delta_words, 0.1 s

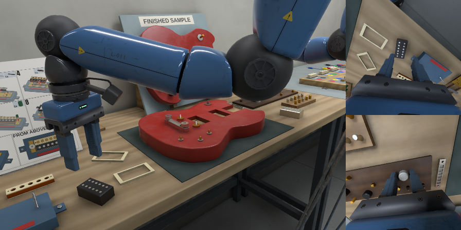R 349 314 1012, 0 100 0, -81 -1 -58, 35. L -188 237 427, 0 100 0, -50 0 -86, 48. Base. Camera 340, -2 35 94, 100 5 0

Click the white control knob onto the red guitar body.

R right 0 tipaway 0 close 20 L right 0 B500500500
